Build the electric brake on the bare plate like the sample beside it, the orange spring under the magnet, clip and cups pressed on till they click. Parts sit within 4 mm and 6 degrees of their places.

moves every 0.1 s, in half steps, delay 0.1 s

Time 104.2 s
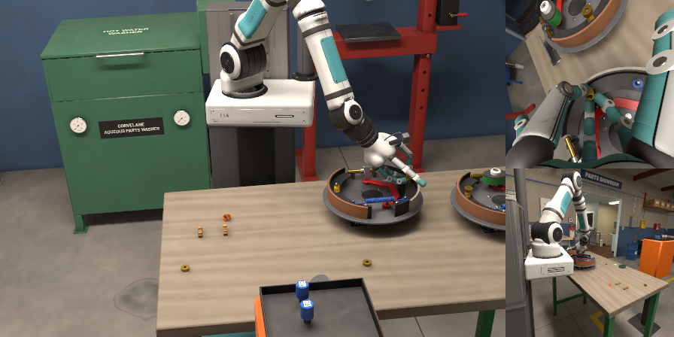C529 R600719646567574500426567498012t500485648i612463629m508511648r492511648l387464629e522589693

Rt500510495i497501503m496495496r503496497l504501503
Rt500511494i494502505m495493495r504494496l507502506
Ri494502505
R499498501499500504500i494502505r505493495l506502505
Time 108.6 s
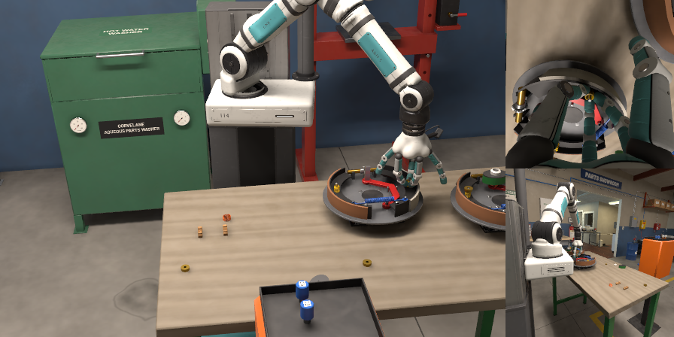C529 R603724646500600500462500407010t500486647i589471645m508510647r492510646l411471645e540598696

Rr499500500
Rm501501500r499501500
Rt500499500
Rt500497500m502502500r498503500
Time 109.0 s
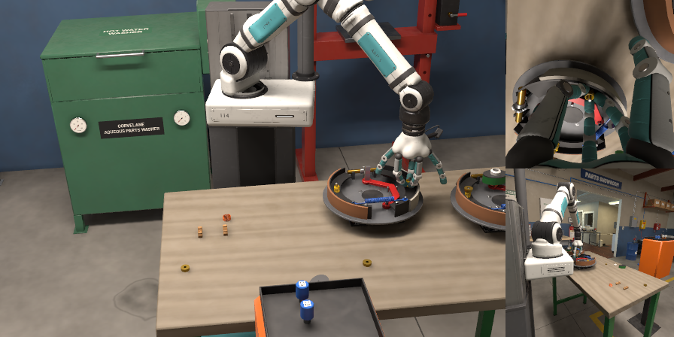C529 R603724646500600500462500407013t500485647i589471645m509512647r491511647l411471645e540598696

Rt500493499i508498496m504505499r497505499l492497496
R499498501t500493500i513496492r497504500l485495491
Rt500493500i513496492m502503500l484495490
Rt500494502i512496492l486495490
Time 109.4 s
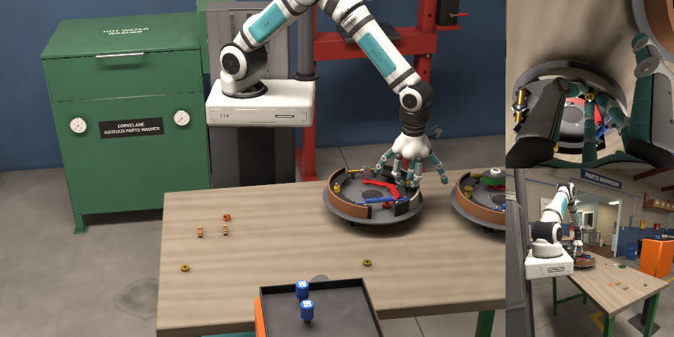C529 R603724646500600500462500407022t500482645i597468640m512515646r489515646l402468640e540598696

Rt500494502i509497494l490497492
Ri507498495l493498494
Rt500494503i507498495
Rl497499498
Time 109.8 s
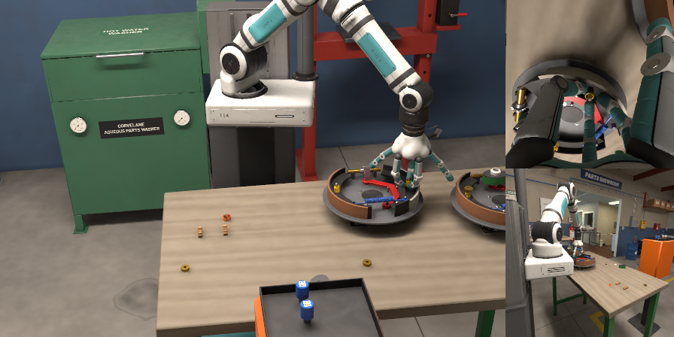C529 R603724645500600500462500407023t500481645i608465633m512516647r488516646l389464631e540598696

Rt500494503
R502496504t500494503
R502492504
R502480504t500494503
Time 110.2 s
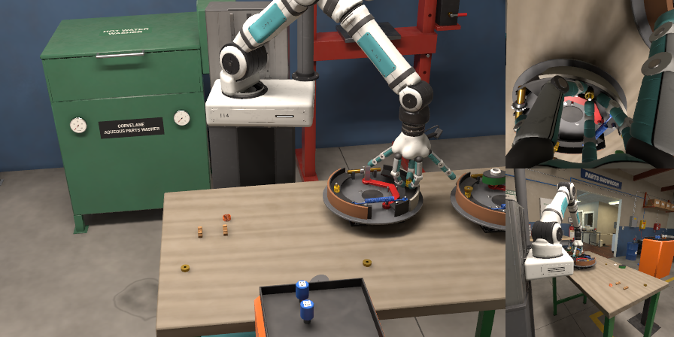C529 R603723646500600501462500407024t500479646i612464630m512516647r488516646l387464629e539598696

R499470501
R486460495
R465458487t500501500
R429472474t500504499
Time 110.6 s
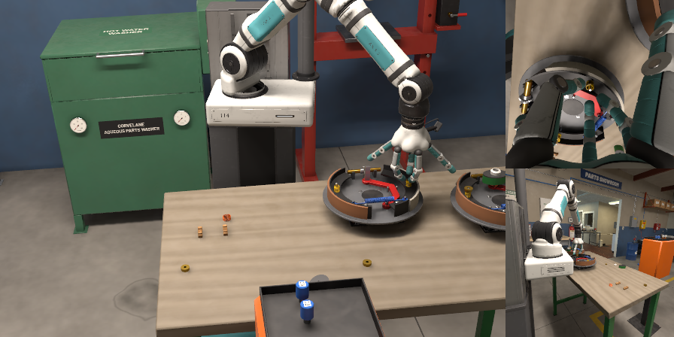C529 R600716644500600500462500407027t500475648i612464630m512516647r488516646l387464629e535594697

R402488462t500505498
R389496456
R386498456
R388500457
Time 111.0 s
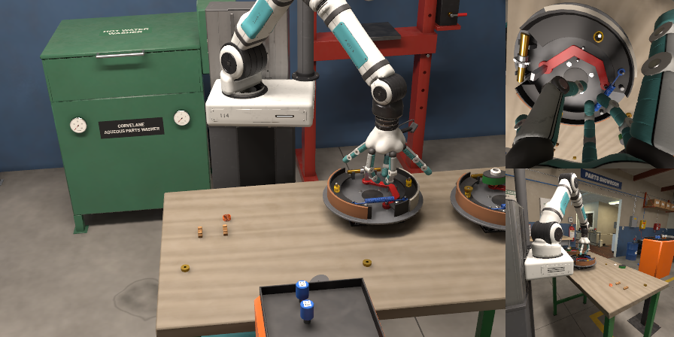C529 R577715635500600500462501407024t500479647i612464630m512516647r488516646l387464629e524589695

R388498457
R389498456
R388498457
R388498457
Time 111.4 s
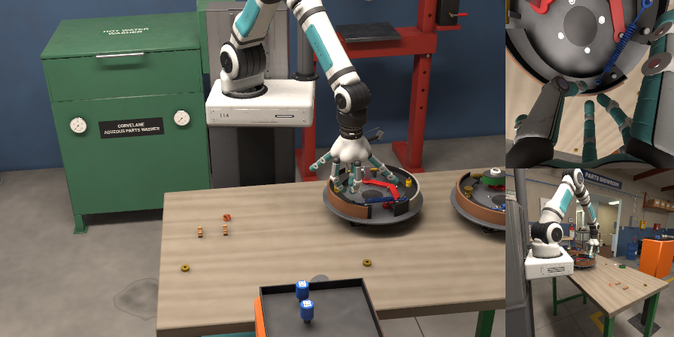C529 R553715625500600501462501407024t500480647i612464630m512516647r488516646l387464629e514587693

R389498456
R389498456
R388498457
R389498458
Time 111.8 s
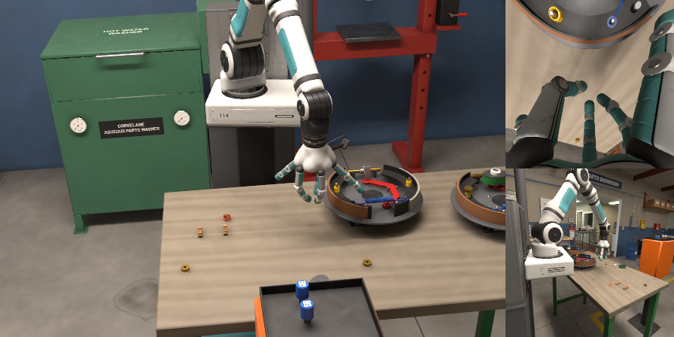C529 R529715615500600501462501407024t500480647i612464630m512516647r488516646l387464629e505586689

R389498458
R389498456499498501500
R389498456
R388498457
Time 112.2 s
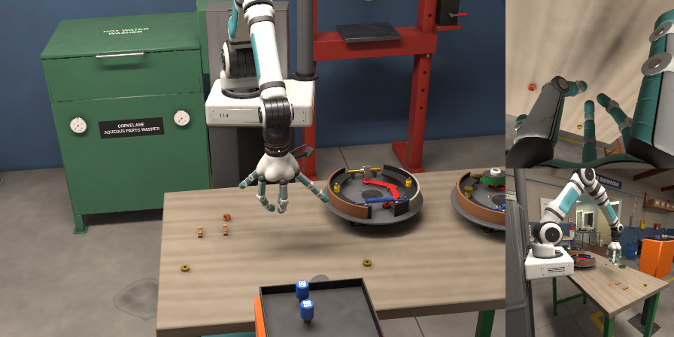C529 R505715605500600500463500407024t500480647i612464630m512516647r488516646l387464629e496588684

R388498457
R388498457
R390498457
R390498457
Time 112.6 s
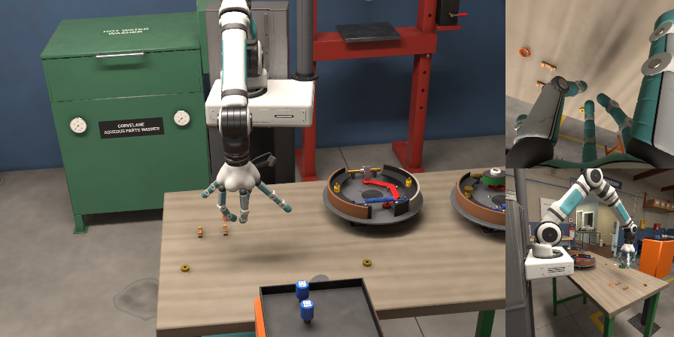C529 R481715596500600500463501407024t500480647i612464630m512516647r488516646l387464629e487593678

R389500456
R389506458
R395516461
R421542471
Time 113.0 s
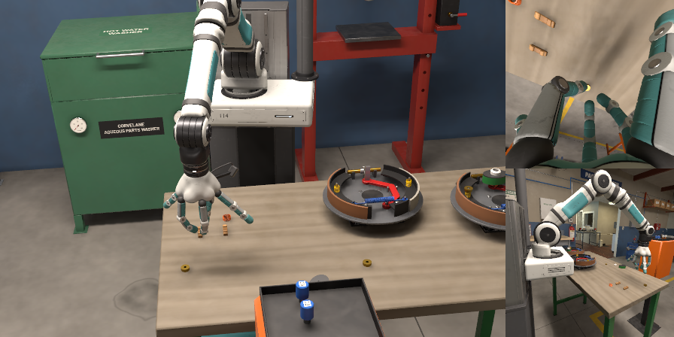C529 R458717586500600501463501407024t500480647i612464630m512516647r488516646l387464629e476601671

R450566481
R477568493
R493554499
R499532501
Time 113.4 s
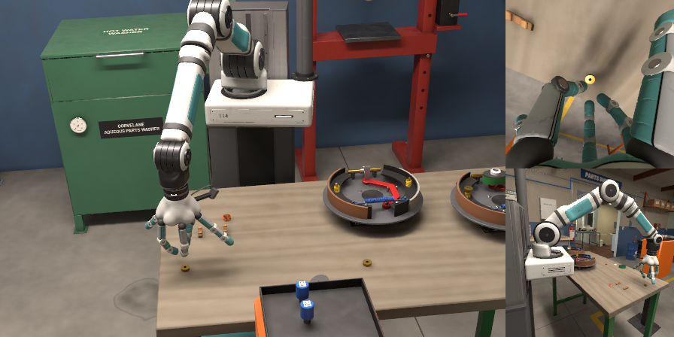C529 R451730583500600500463500407024t500480647i612464630m512516647r488516646l387464629e472610665

R500516503
R501506501
hold
hold
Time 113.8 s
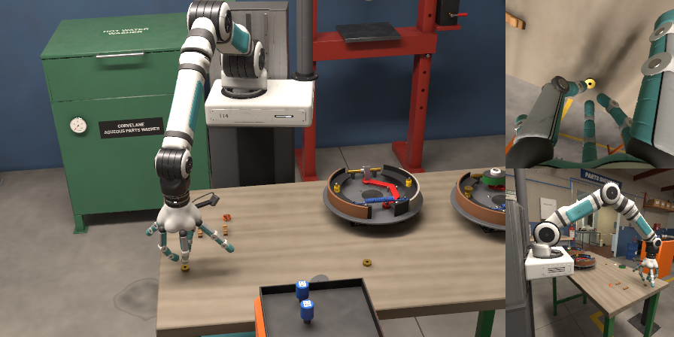C529 R451733583500600500463500407024t500480647i612464630m512516647r488516646l387464629e472611664

R499498501
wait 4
R500498503
hold
hold
R500506503t500498500m501502500r499502500
R500514503t500495500m503504500r497505500
R500524503t500496500
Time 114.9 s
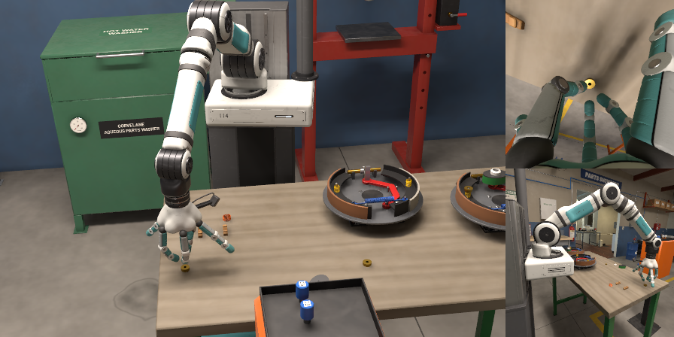C529 R451734583500600500463500407026t500479647i612464630m513517647r488516646l387464629e472612663

R500528503m502503500
R500528503
R500522503
R500516503
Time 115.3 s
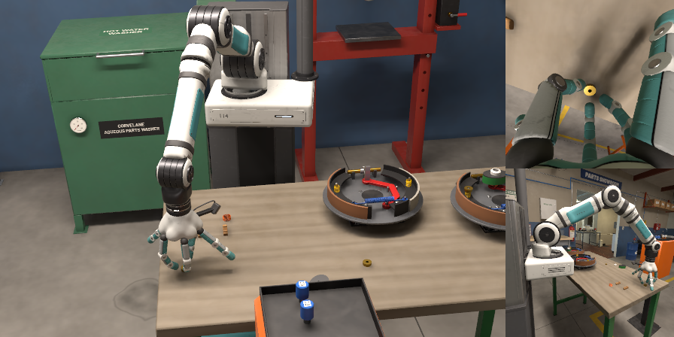C529 R451740583500600500463500407034t500475647i612464630m515520647r485520646l387464629e472615661

R500510503
R499506501
hold
hold
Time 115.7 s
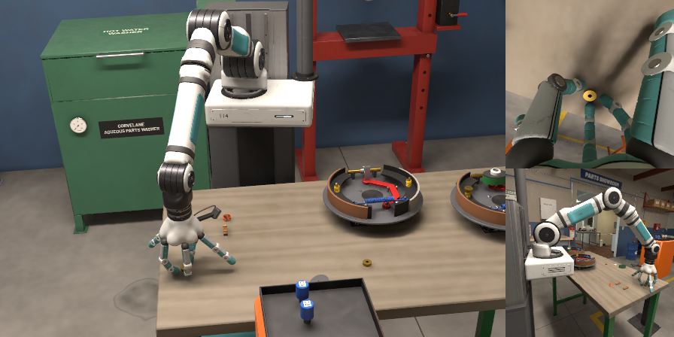C529 R451742583500600500463500407034t500475647i612464630m515520646r485520646l387464629e471616661

Rt500503500m498498500r502498500
Rt500505500m497497500r503496500
Rm497496500
Rt500505500m497496500r503496500
Rt500505500m497496500r503496500
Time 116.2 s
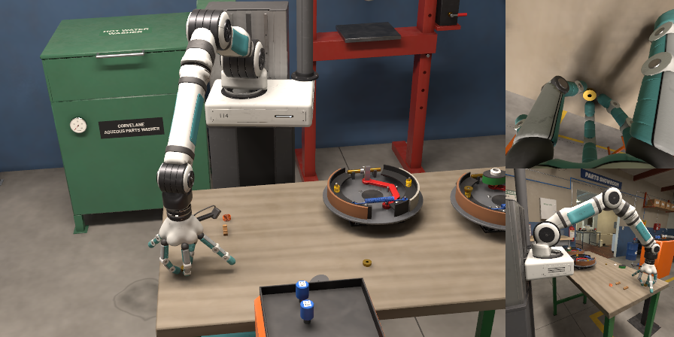C529 R451742583500600500463500407024t500480647i612464630m512517646r488517647l387464629e471616661

Rt500505500m497496500r503496500
Rt500505500m497496500r503496500
Rt500502499m499499499r501499499
Rt500505497i498500501m497496497r503496497l501500501
Rt500509494i495501504m495493495r505494495l505501504
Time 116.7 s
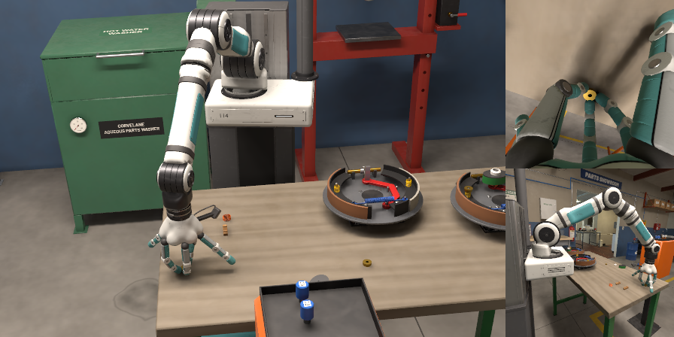C529 R451742583500600500463500407019t500483647i612464630m511515647r490514647l387464629e471616661

R500496503t500510494i494502505r505493495l506502506
R500486503i494502505l506502505
R503466506i494502505l506502505
R510444509i494502505m495493496r504494497l506502505
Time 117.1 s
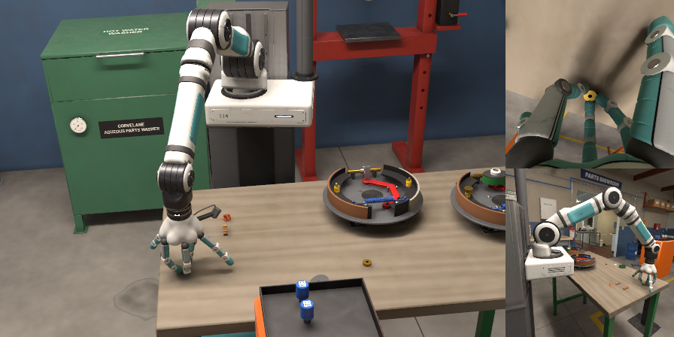C529 R452741584500600500463500407017t500485646i606466635m510514646r490514646l393465635e472614662

R529428518i494502504l506502505
R555420534t500505497i494502504m497494497r503496498l506502504
R577424546i494502504m498494497l503501502
R589438554t500506497i493502504r504496497
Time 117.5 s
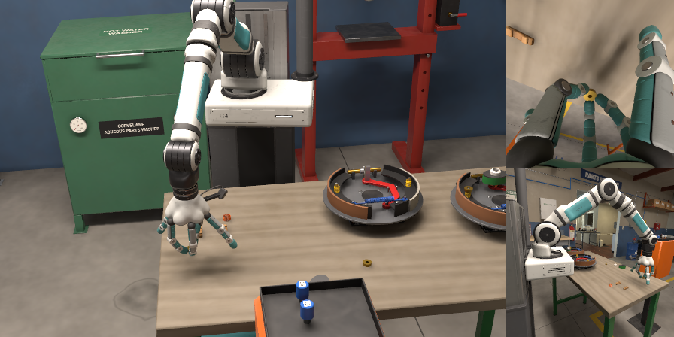C529 R460725589500600500463500407017t500484646i599468640m510514646r490514646l401468640e478600671

R596454558501498499500t500507497m497493497r505495497l503501501
R599464561t500509496m496493496
R601470562t500509495i497501502r504494496l504501502
R601476562i497501501m495493495l505502503
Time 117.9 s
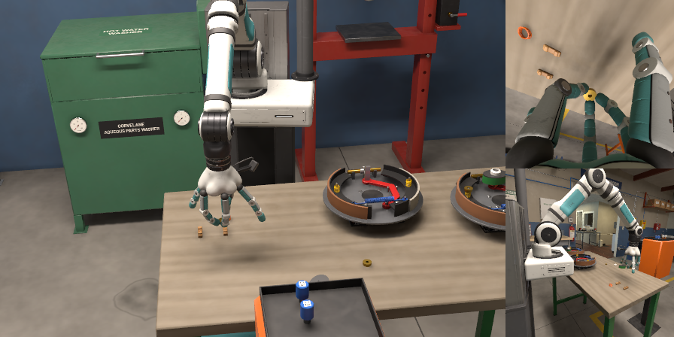C529 R481716601500600500464500407017t500484646i593470644m511514646r491514646l404469642e488589683

R601480562l506502503
R602484563
R603486562i499501500m496493496
R603488562
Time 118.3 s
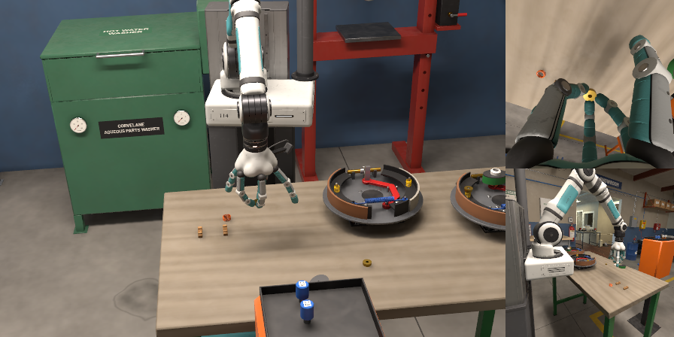C529 R504712614499600500464500407017t500484646i590471645m510514646r490513646l410471645e496583693

R602490563501498499500
R602492563
R603494562
R603496562
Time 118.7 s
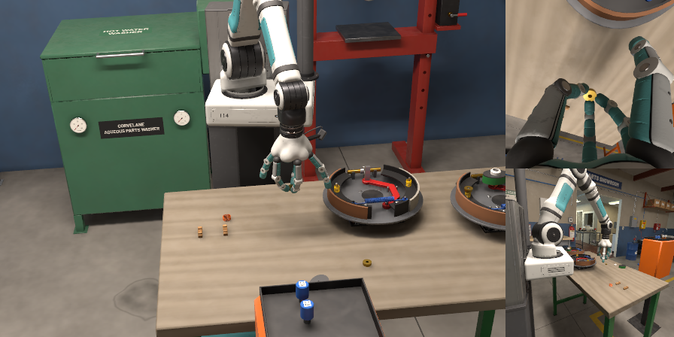C529 R527711627499600500465500407017t500484646i589471645m510514646r490513646l410471645e503580700

R598496559
R588498555r505495497l501500500
R572504546
R550514532
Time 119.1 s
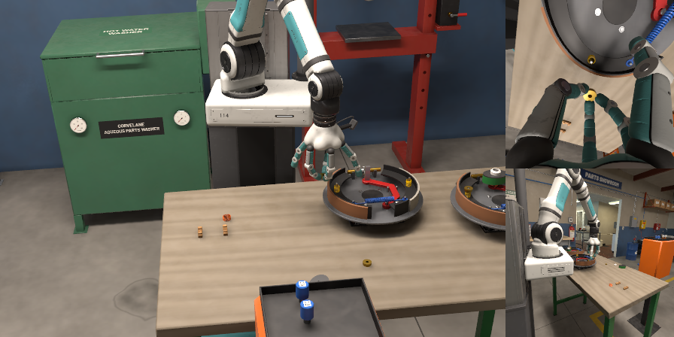C529 R547710639499600500465500406017t500484646i589471645m510514646r490513646l411471645e509580705

R528518517
R510514507
R500508503
hold
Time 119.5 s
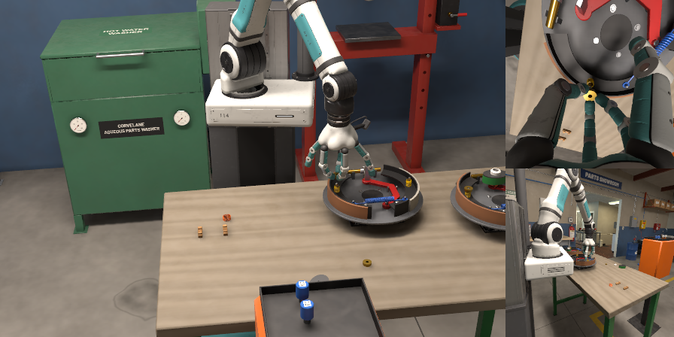C529 R553714642500600500465500407017t500484646i589471645m510514646r490514646l411471645e511581703

hold
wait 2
R497498500
hold
hold
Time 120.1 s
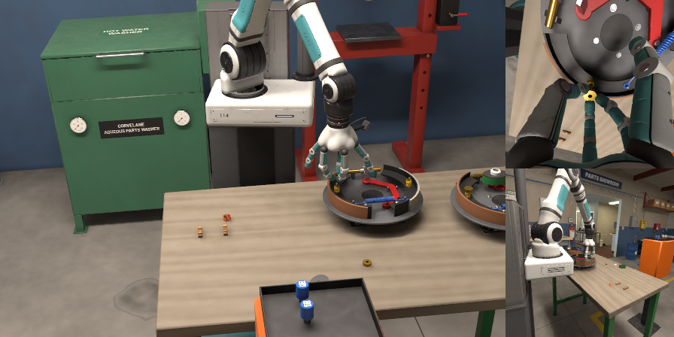C529 R553714642500600501465501406017t500484646i589471645m510514646r490514646l411471645e511581703

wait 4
R497502503497498497500
R497508503496498496500
R497512503
R499512501m497492496
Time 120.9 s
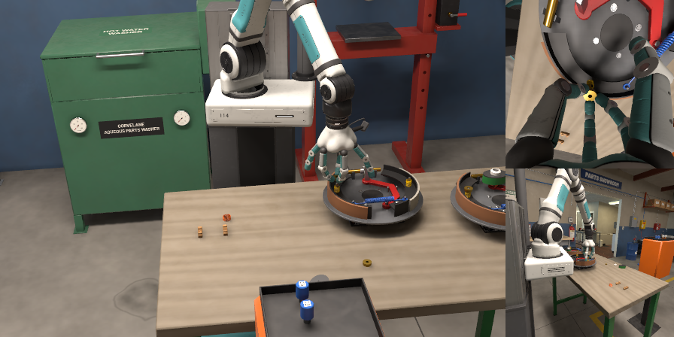C529 R553716642502600499465499406017t500484646i589471645m510514646r490514646l411471645e511581703

R499508501
R499506501
R497504503
R497504503
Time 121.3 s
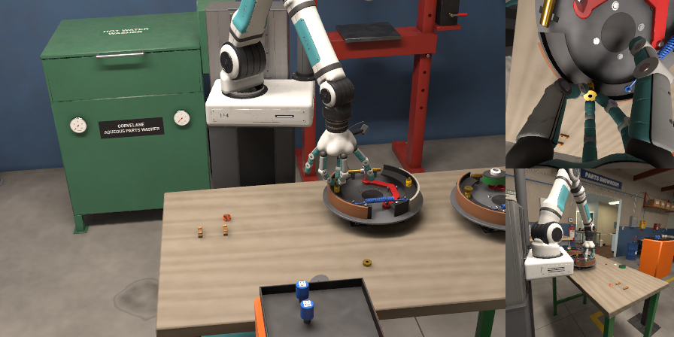C529 R553718642502600499465499406017t500484646i589471645m511514646r491514646l411471645e512582702

R497506500
R497508500
R499506501
hold
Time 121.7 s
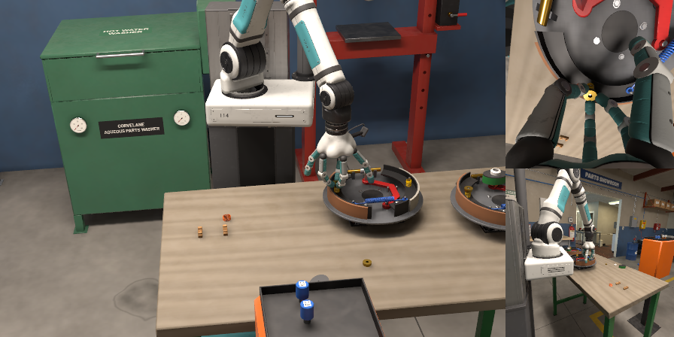C529 R553720642502600499465499406017t500484646i589471645m511514646r491514646l411471645e513582701

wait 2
Rt500504498m497496498r502497499
Rt500501500m500499500r500499500
R499496501t500499500m500501500r500501500
Rm501501500r500501500
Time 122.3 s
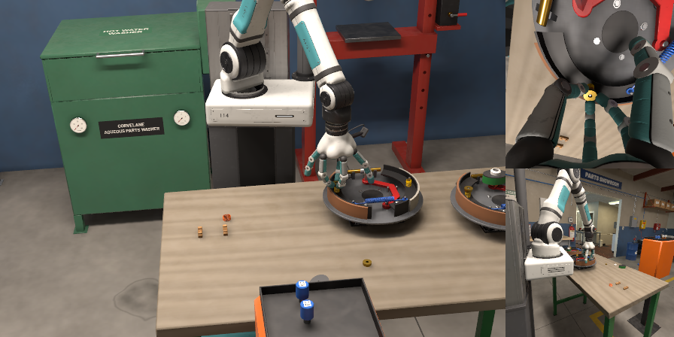C529 R553720642502600499465499406019t500483647i589471645m511514646r490514646l411471645e513582701

Rt500499499r499501499
Rt500499499i502499499m501501499r499501499l498500499
R499492501t500497500m501501500r498502500
R499486501501502501500t500498500m501501500r499501500
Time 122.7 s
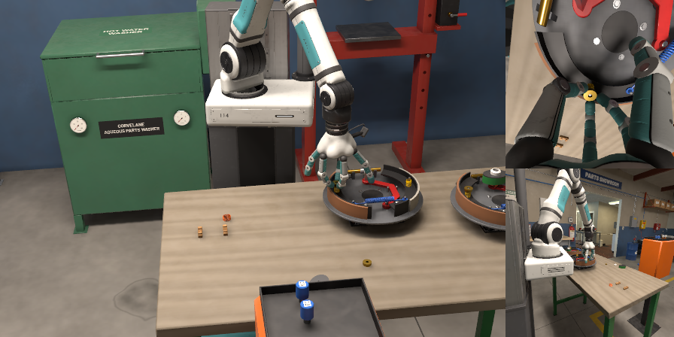C529 R553719642502600499465499406022t500482646i590471644m512515646r490515646l411471645e513582701

R499486501i509497495l491497496
R499490501500500503500t500499500i512496493m500501500r499501500l485495491
R499492501i517495489r499501501
R499496501t500499501i513496491l488496491
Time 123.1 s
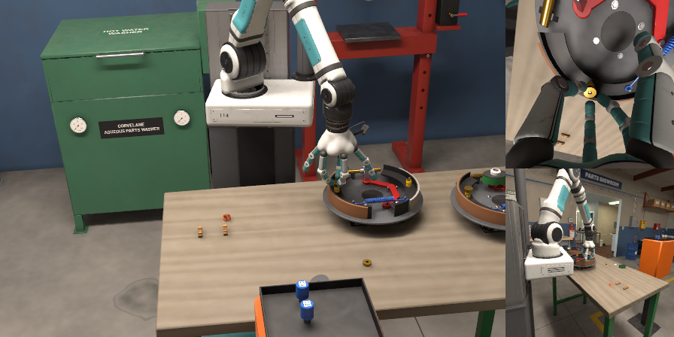C529 R553717642500600499465499406025t500480646i599468639m513516646r489517646l400468639e512582702

Ri510497492l491497493
Rr499500500
Rt500502500i504498497m499500501r501498500l495498496
Rt500505500m497497501r503496500
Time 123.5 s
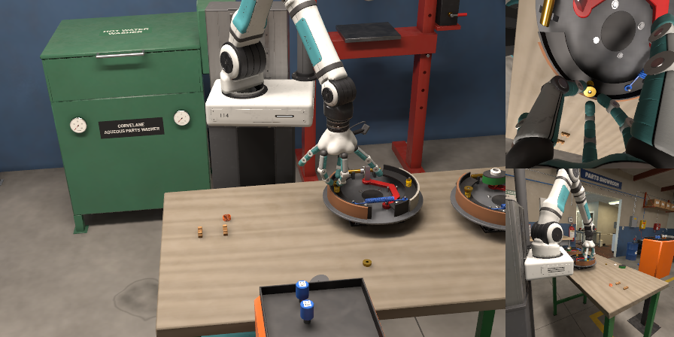C529 R553717642500600499465499406026t500479647i611464631m513517646r488517647l390464631e512582702

Rt500505500r503496500
Rt500505500m497495500r503495500
Rt500502499m498497499r501498499
Rt500509495i498501502m495492495r505493496l502501502
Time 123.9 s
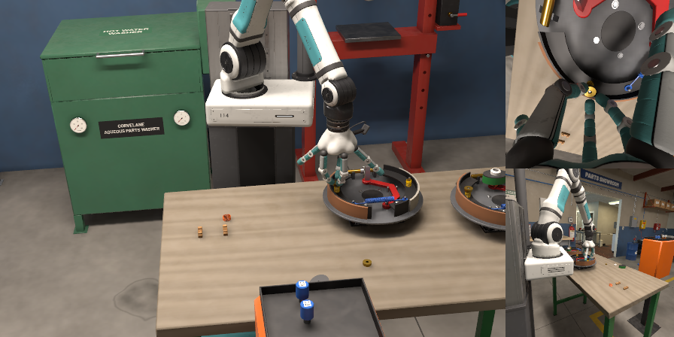C529 R553717642500600499465499406016t500485647i613463629m510513647r491513647l387463629e512582702

Rt500501499i500501500m499499499r501499499l501500500
Rt500507497i499501501m496494497r504494497l502500501
Rt500511494i496501503m493491494r507491494l504501504
Rt500517489i494502505m490487490r510487490l506502505
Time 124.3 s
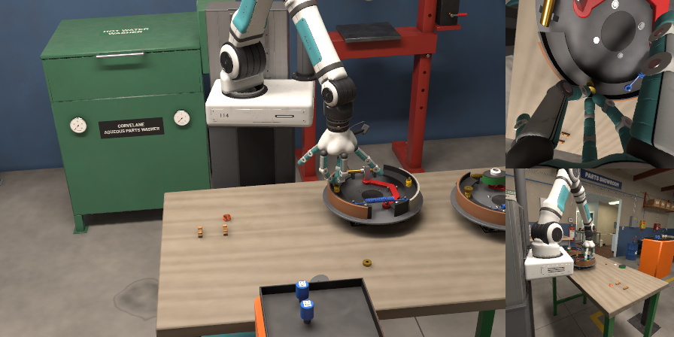C529 R553717642500600499465499406005t500491644i612464630m507508645r493508644l389464630e512582702

Rt500493504i502499498m501504503r499504503l498500498
Rt500494504i502499499m500504502r499504502l498500498
R499500501i499500501l500500501
R499506501t500497502i502499498m501503501r500503501l497499498
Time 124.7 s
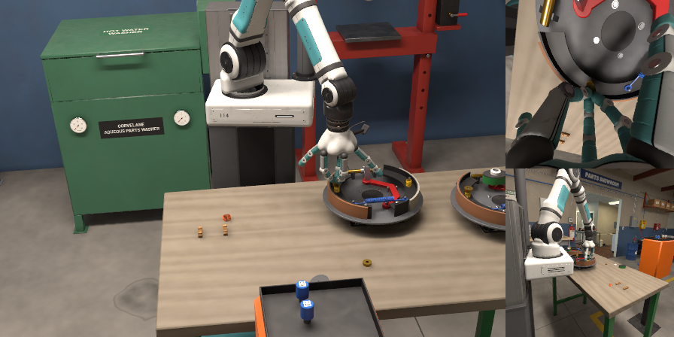C529 R553717642500600499465499406006t500489645i612464630m507508645r493509645l390464631e513582702

R497510503
R497516503i504499496r500501501
R497522503t500498501i504499496m501502502r500502502
R497528503
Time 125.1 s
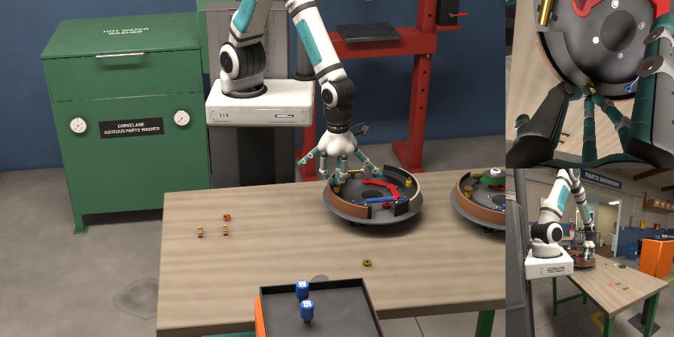C529 R553718642500600499465499406007t500488646i610464632m507509645r492509645l387463629e513582701

R499532504t500501500i503499497m500501501r501501501
R499534504t500506498i500500499m498498499r503498499l503501502
R499536504t500510495i497501503m496495497r505495497l506502505
Rt500511494i495502505m495495496r506494496l506502505
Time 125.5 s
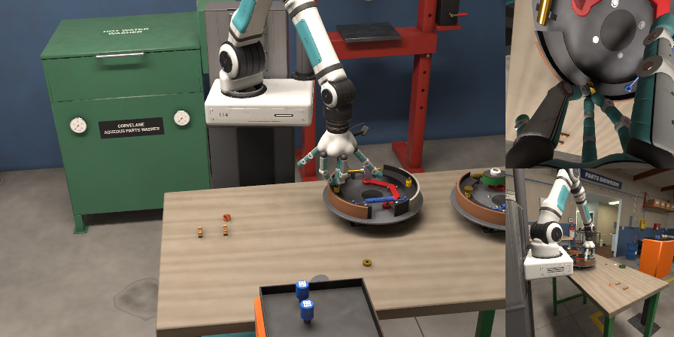C529 R553718642500600498465498406006t500488646i608465633m507508644r492508644l389464631e513582701

Ri495502504l506502505
Rt500510494i495502504m496496497l506502505
Rt500512493i496501502m494494496r506494496l506502505
R496530499t500513492i499500500m494494495r506493495l505502504
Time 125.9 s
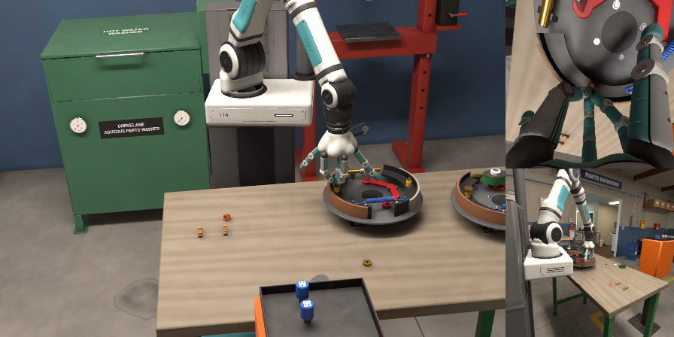C529 R553719642500600499465499406001t500491644i601467639m506505642r494506643l396466637e513582701

R496518499t500507496i504499497m497498498r503497498l501500500
R494502497t500495501i508497494m503508503r498507503l493498495
R496494496t500487504i514495489m506513505r494512505l491497493
R496490499500500500500t500486504m506513505r494513505l489496491
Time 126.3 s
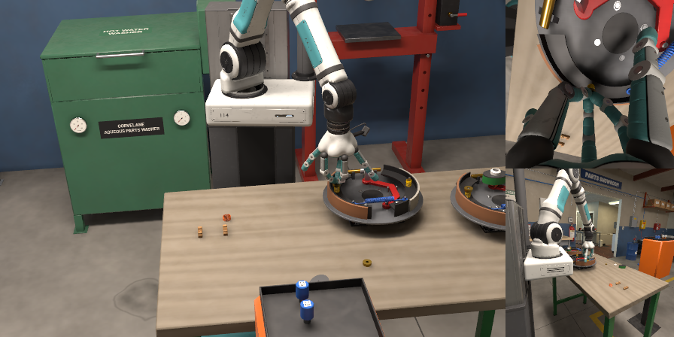C529 R553719642500600500465500406003t500490643i602467638m507506643r493506643l396466636e513582701

Ri507498494m505511504r494511504
R497500503t500497500i504499496m503505501
R499508501i503499497m501502500r499502500
R499512501i503499497
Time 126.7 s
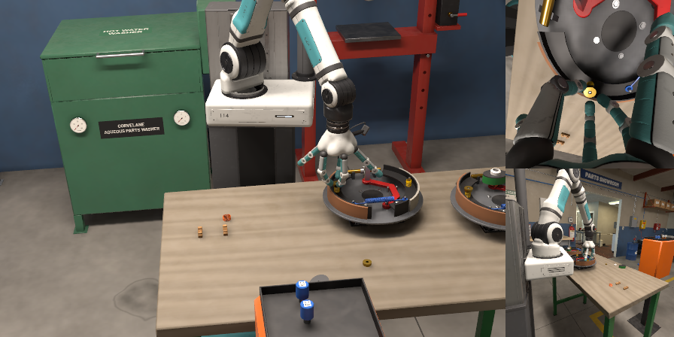C529 R553718642500600500465500406028t500478647i610464632m513518647r487518647l387463629e513582701

R499510501
R497506503r500499500
hold
hold
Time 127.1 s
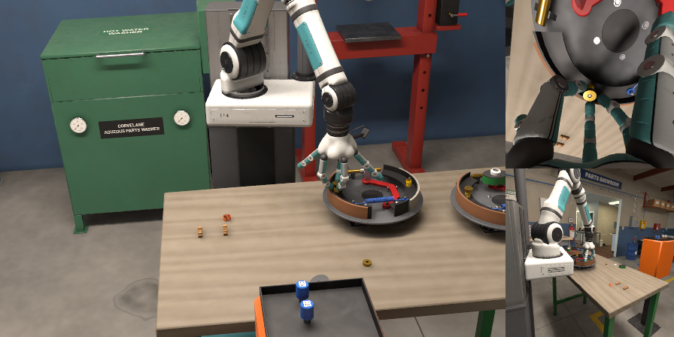C529 R553720642500600500465500406027t500479646i611464631m513518646r487518647l387463629e514583700

hold
Rt500502500m498497500r502497500
Rt500504500m498496500r503496500
R499498501m497496500r503496500
Rt500504501m497496500r503496500
Rt500504501m498498500r503495500
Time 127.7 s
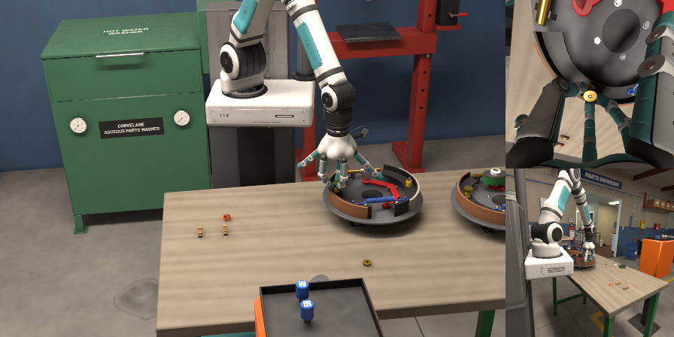C529 R553720642500600500465500406020t500482646i611464631m511515647r490514647l387463629e514583700

Rt500502498i501500499m499498498r502498498l501500501
Ri499500501l502501502
R499498501i498501502l503501503
R499494501t500502499i498501502l504501503
